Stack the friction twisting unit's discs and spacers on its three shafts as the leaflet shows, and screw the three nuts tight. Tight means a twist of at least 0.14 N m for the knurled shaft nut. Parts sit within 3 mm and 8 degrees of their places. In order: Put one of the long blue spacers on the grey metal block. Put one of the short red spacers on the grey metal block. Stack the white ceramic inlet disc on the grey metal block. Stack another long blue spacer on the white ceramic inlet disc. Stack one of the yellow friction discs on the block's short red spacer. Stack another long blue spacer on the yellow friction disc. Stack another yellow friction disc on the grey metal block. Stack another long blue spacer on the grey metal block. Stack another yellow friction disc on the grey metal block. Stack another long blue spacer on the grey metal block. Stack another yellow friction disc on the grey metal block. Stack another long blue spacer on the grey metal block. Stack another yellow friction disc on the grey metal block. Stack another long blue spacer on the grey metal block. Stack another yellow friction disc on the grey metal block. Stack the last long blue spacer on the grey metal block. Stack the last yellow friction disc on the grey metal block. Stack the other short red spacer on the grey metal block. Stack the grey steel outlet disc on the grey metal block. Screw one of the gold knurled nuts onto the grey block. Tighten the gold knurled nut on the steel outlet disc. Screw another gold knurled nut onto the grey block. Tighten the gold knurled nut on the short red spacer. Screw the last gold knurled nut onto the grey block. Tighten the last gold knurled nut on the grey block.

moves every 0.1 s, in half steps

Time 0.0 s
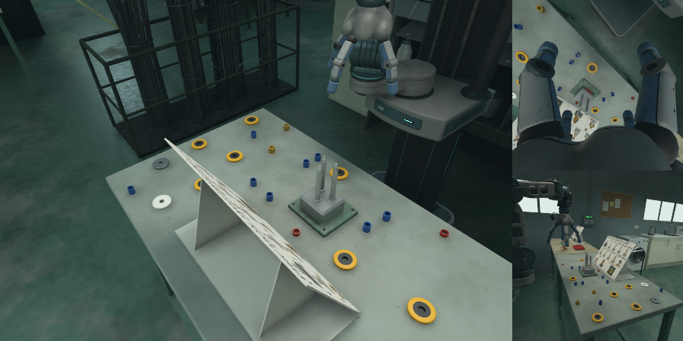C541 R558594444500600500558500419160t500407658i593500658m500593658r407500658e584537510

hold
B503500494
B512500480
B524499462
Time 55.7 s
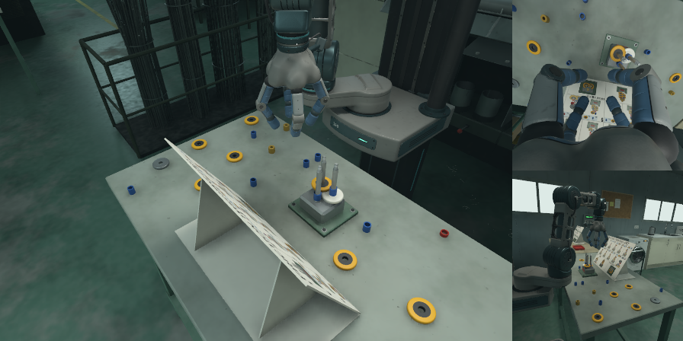C541 R515601410500600499508499400055t500463657i537500657m500537657r463500658e534539480

R390492527500506502500
R390502525500506502500
R392508522500508502500
R392518520500508500500e452520483
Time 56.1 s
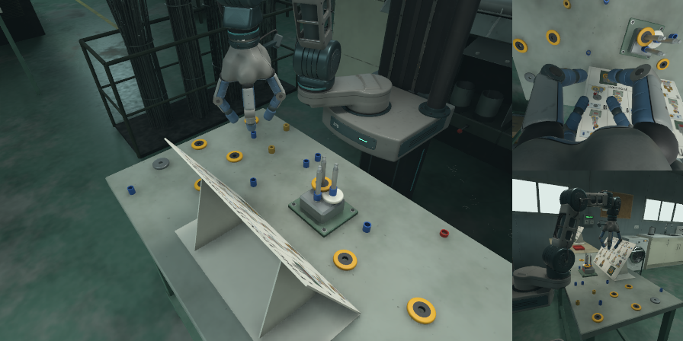C541 R489600416500600500503500400055t500463657i537500657m500537657r463500658e527541477

R391524518500506500500
R391530518498506502500
R395534514498506502500
R397538512500508502500
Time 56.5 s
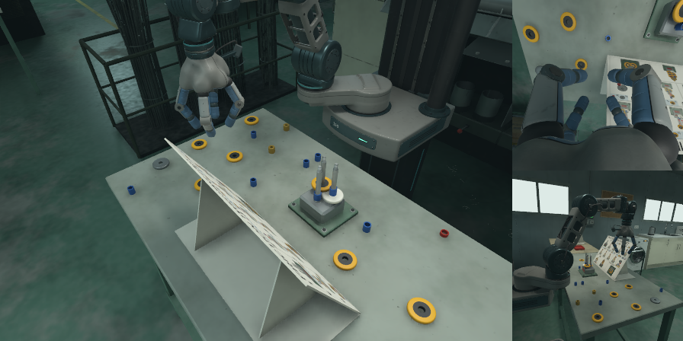C541 R467606420500600500499500400055t500463657i537500657m500537657r463500658e516546473

R397542512500508502500
R398548508498506502500
R402552507498506502500
R404556507497506506500
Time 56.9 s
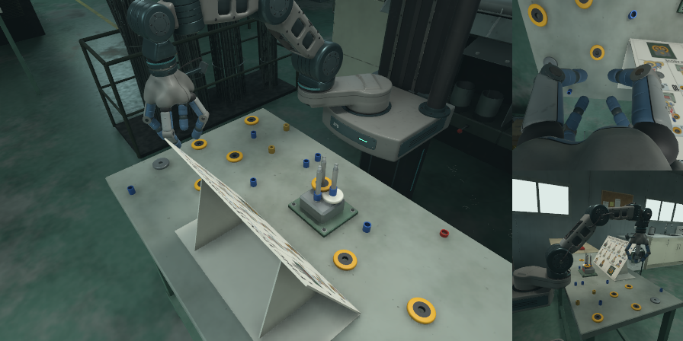C541 R446615423501600500494500400055t500463657i537500657m500537657r463500658e502556467

R406560505495506513500
R408562504494506517500
R410566502494506517500
R411570500494508517500
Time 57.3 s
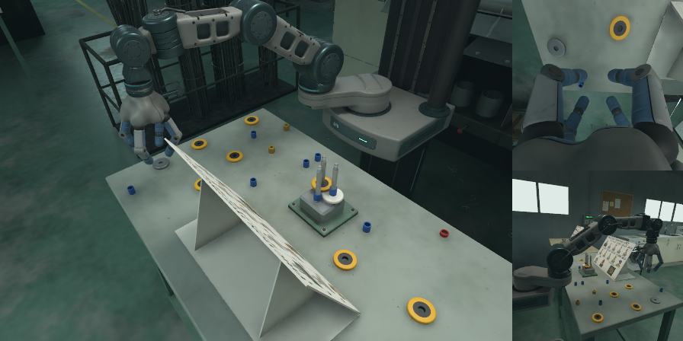C541 R426628424492600497490496401055t500463657i537500657m500537657r463500658e493566463

R415574498492508515500
R423578495492504515500
R429578496494502515500e469566495
R447570494
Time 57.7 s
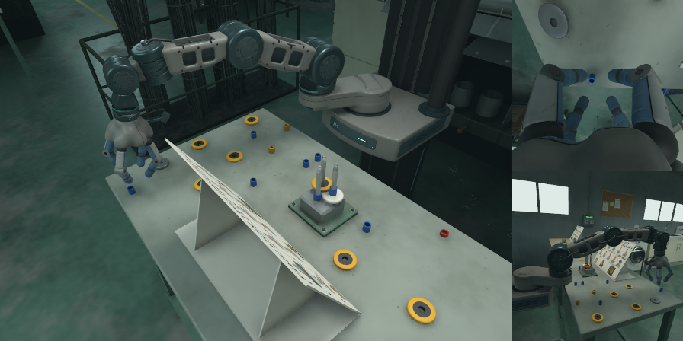C541 R410644424483598492487490401055t500463657i537500657m500537657r463500658e485579462

R465558496
R483534496
hold
hold
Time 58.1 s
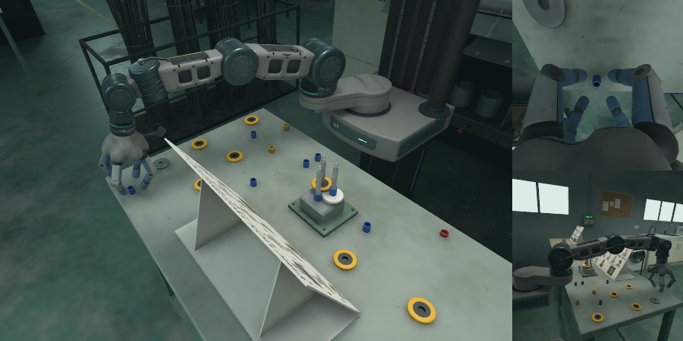C541 R405652423482598492487489401055t500463657i537500657m500537657r463500658e482587460

hold
hold
hold
R494514499t500505500i494500500m500495500r506500500
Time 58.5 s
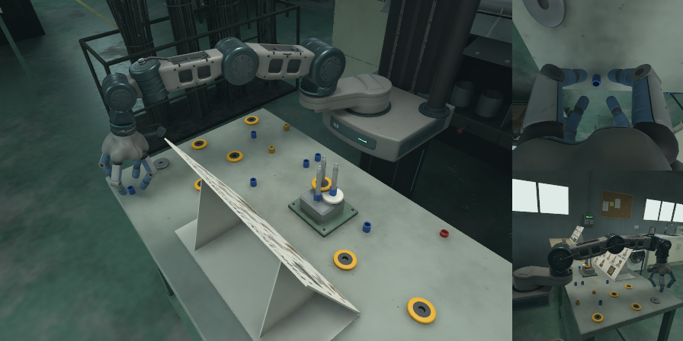C541 R405652423481598492487489401055t500463657i537500657m500537657r463500658e482587460

R490528499t500511500i488500500m500489500r512500500
R492530499t500511500i488500500m500489500r512500500
R496520500500500502500t500512500i488500500m500489500r512500500
Rt500511500i489500500m500489500r512500500
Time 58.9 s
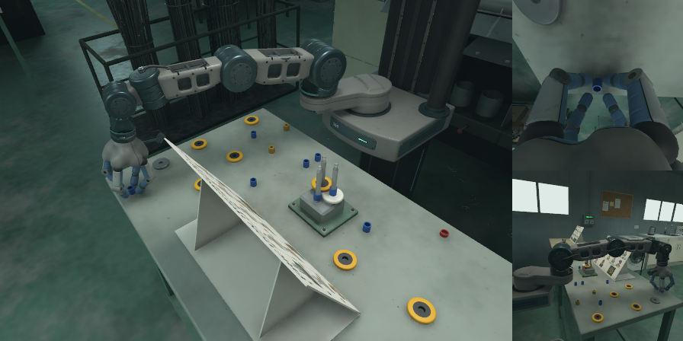C541 R404657423481598492487489401031t500475657i525500658m500526657r475500658e481591459

Rt500502499i496500498m500497499r504500498
R500500498t500508496i487500494m500487495r513500494
Rt500503500i497500500m500496500r503500500
R500500500t500502502i504500502m500499502r497500502
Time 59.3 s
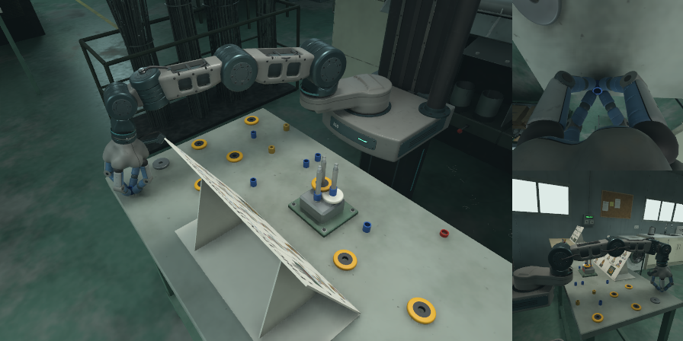C541 R403657423481598492487489401015t500483656i517500656m500517656r483500656e481591459

Rt500501499i496500498m500498499r504500498
Rt500508494i484500490m500485491r517500490
Rt500514491i475500485m500476484r525500485
Rt500514492m500477485r523500486
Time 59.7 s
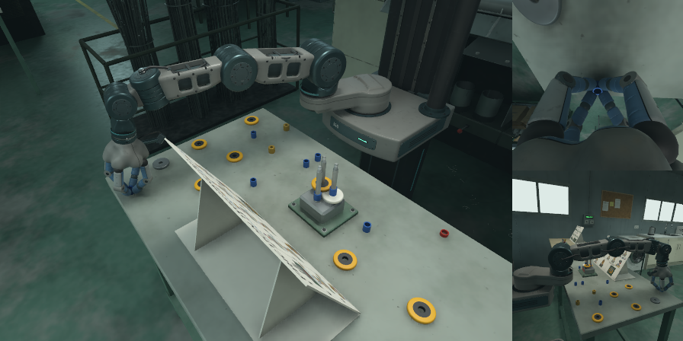C541 R403657423481598492487489401012t500484655i516500655m500515655r485500655e481591459

Ri477500486m500477485
Rt500514492
hold
R500496500
R500492500
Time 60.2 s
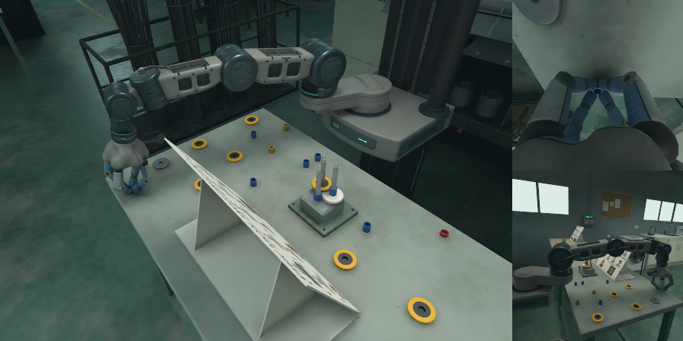C541 R403657423481598492487489401012t500484655i516500655m500515655r485500655e481591459

R500488500
R502482500
R512468501500502498500
R526454501502500496500
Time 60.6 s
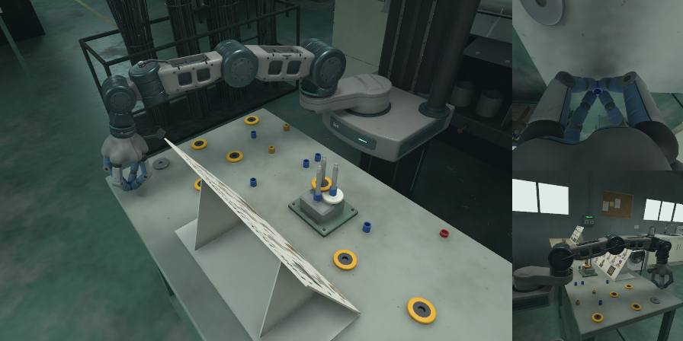C541 R405652423481598492486489402012t500484655i516500655m500515655r485500655e482588459

R551442502503498492500
R573436502507498487500
R589436500506496483500e534432516
R597440499508494483500e542438517
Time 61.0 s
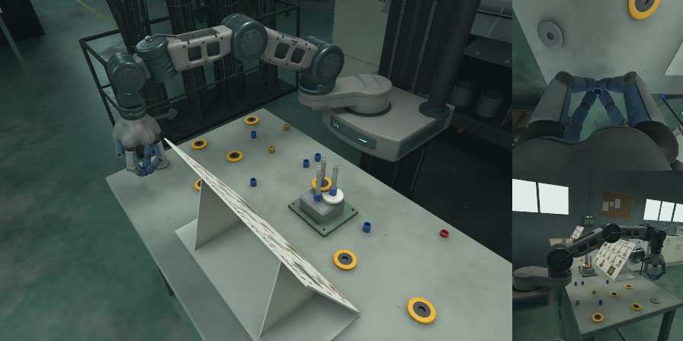C541 R421639423490599496488494401012t500484655i516500655m500515655r485500655e488573462

R600446499508492483500
R604450494508492483500i478500487m500476484
R606454492505492487500
R608456492503492492500
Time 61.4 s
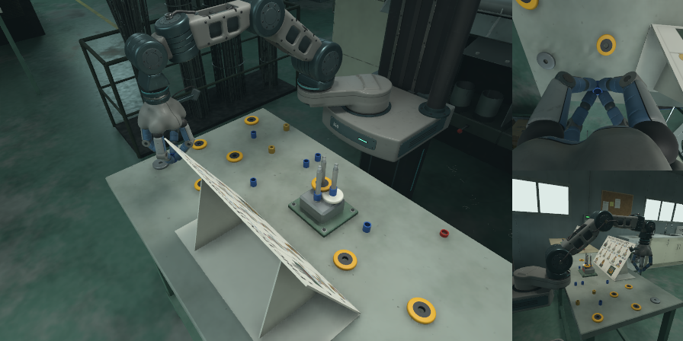C541 R442629422498600500493499400012t500484655i516500655m500515655r485500655e499560466

R610458492502492496500
R609462488500492498500
R611464487500492498500
R611466485502492496500
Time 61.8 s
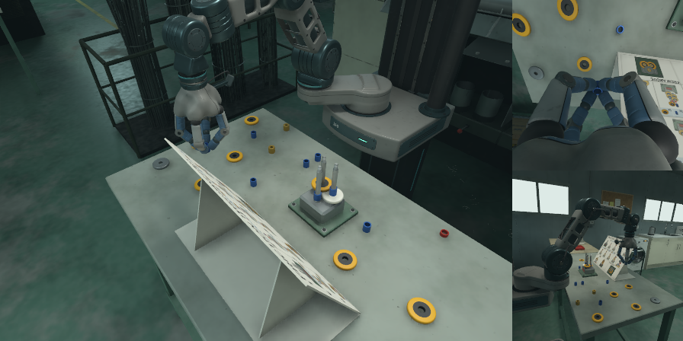C541 R462622420498600499498499400012t500484655i516500655m500515655r485500655e513549472

R611468483502492496500r521500487
R610472479500492498500
R610472479500492498500
R612476479502492498500
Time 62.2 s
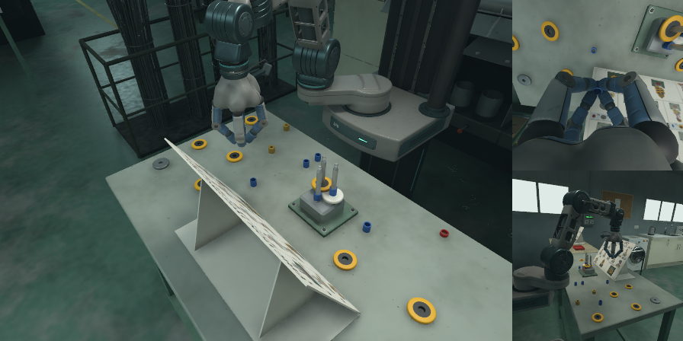C541 R488615416499600500504500400012t500484655i516500655m500515655r485500655e525542477

R612480475502492498500
R614482473500492498500
R614486473500490498500
R611492471500492498500
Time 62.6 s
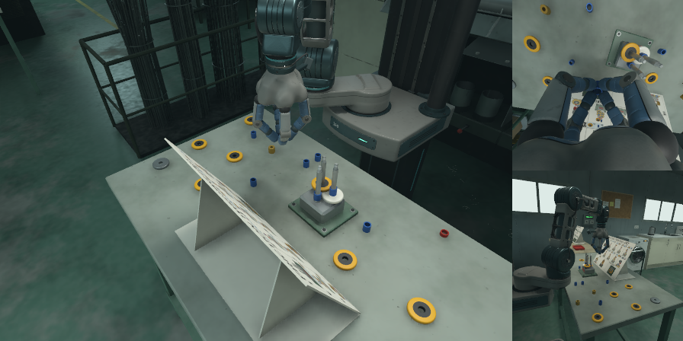C541 R512612411499600500511500401012t500484655i516500655m500515655r485500655e533539480

R609500467
R601508468500498498500
R578520475t500514491m500475483r520500488
R552528482
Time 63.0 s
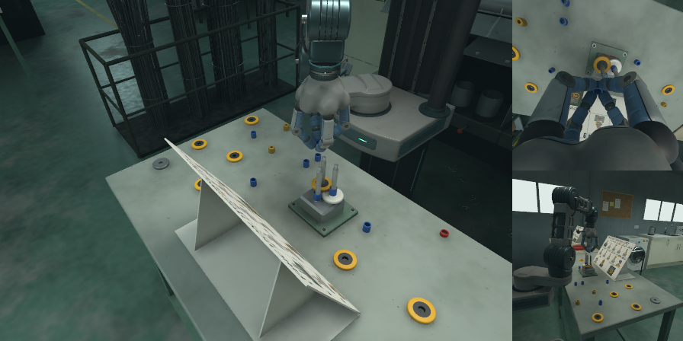C541 R530614405499600500512500401012t500484654i516500655m500515655r485500655e538539477

R525520491
hold
hold
hold
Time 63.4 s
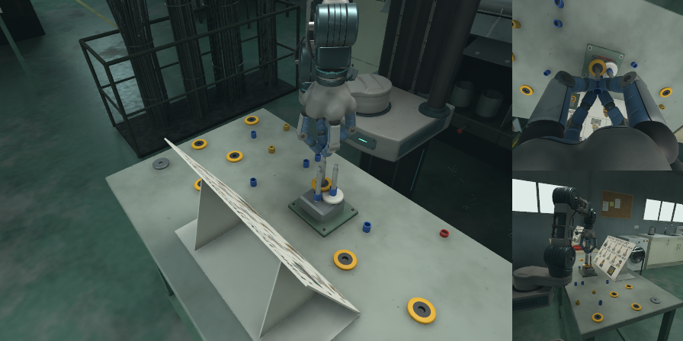C541 R532616405500600500512500401012t500484654i516500655m500515655r485500655e538539476

Rt500514492i479500488
R502500500495500507500
R504502504486500518500
R505506506484500520500
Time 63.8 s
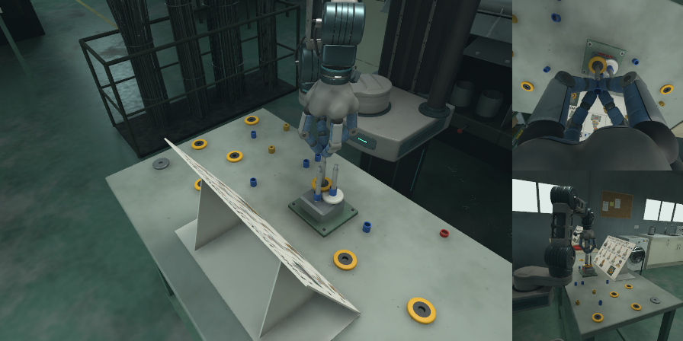C541 R533616405493600493512494401012t500484654i516500655m500515655r485500655e539538479

R502514504489500513500
R500520498502500498500
R498522496514500484500
R496520498516500482500m500474482r520500489
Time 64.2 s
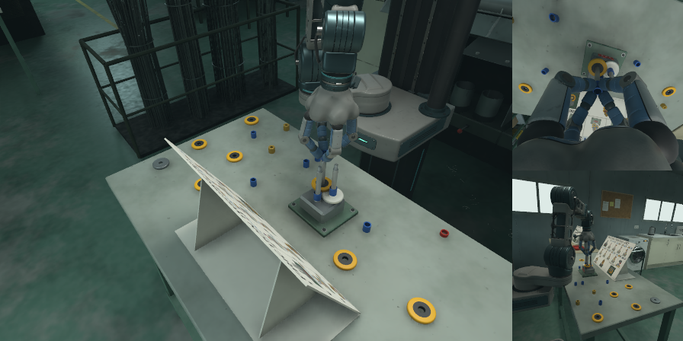C541 R533620405496600497512497401012t500484654i516500655m500515655r485500655e539538478

R496520500511500487500e485516476
R498526502e490512487
R500538504
R502552500
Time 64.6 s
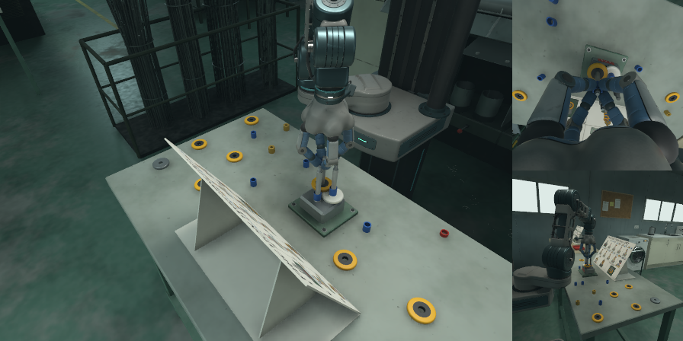C541 R532627405500600500512500401011t500484654i516500655m500515655r485500655e538540474

R500558502
R500554502
R500544500
R500530500
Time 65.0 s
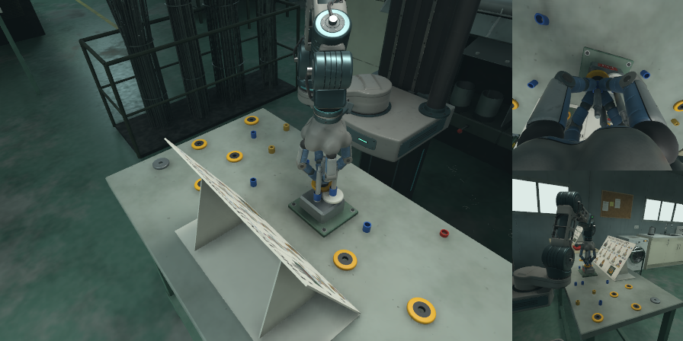C541 R532637405500600500512500401011t500484654i516500655m500515655r485500655e537542471

hold
hold
hold
Rt500507496i489500495m500486492r510500495
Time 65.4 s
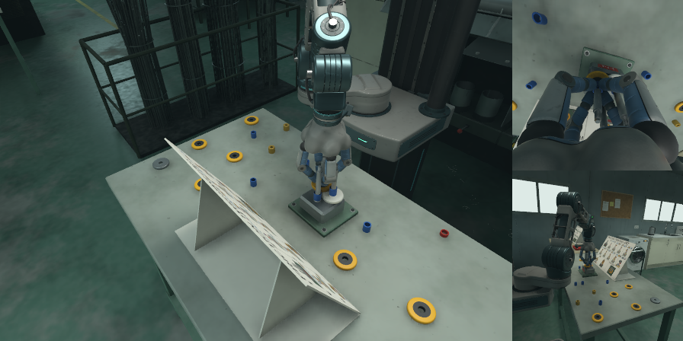C541 R532638405500600500512500401012t500484654i516500655m500515655r485500655e537542470

R500498500t500500499i500500499m500499500r499500500
R500496502t500498500i502500500m500502500r498500500
R500488500t500496500i504500500m500504500r496500500
R500466500t500489501i512500500m500512500r488500500
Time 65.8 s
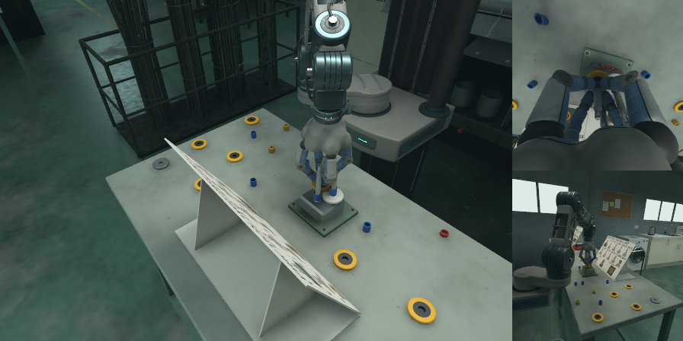C541 R532636405500600500512500401019t500480655i519500656m500519655r481500656e537542471

R500440500t500475502i524500501m500525501r475500501
R500416500t500479503m500522502
R501404494i514500501r486500501
R506414465502496500500m500506501r494500501
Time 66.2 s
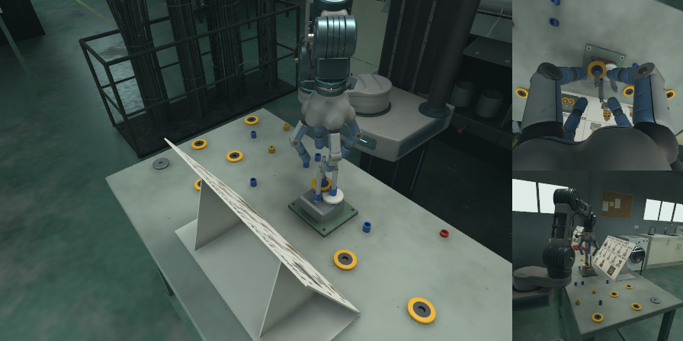C541 R533619404500600499512499401064t500458658i541500657m500541657r458500657e538540475

R512438432502490500500
R518472407502486500500
R519500397500482500500t500499500i501500500m500501500
R519528399500480502500
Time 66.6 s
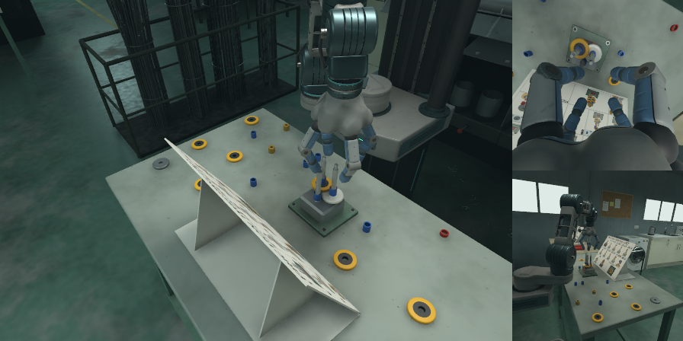C541 R536614385500600500523500403067t500457658i543500657m500543657r457500658e539543459

R517548405500482502500
R517566416498482500500
R514580426498480500500e506544427
R512592442498480500500e503548437
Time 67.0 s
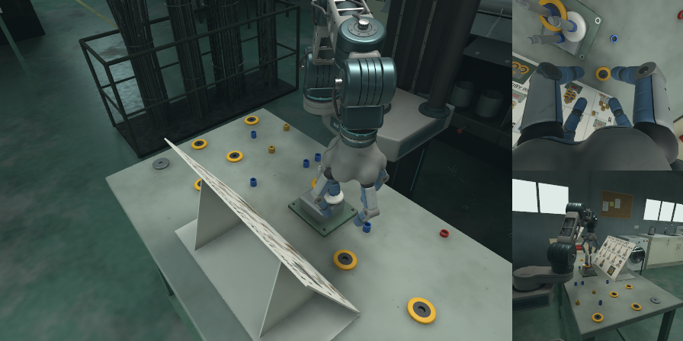C541 R539628368500600501536501407068t500456658i543500657m500543657r457500658e541550441

R509600455498480500500
R506602467498482500500
R503600477498484500500
R503586488
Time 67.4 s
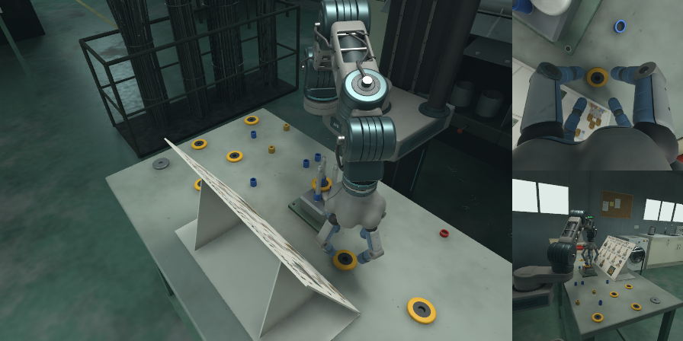C541 R540646362500600501546501411068t500456658i543500657m500543657r457500658e541559431

R502568496498496500500
R500538498
hold
hold
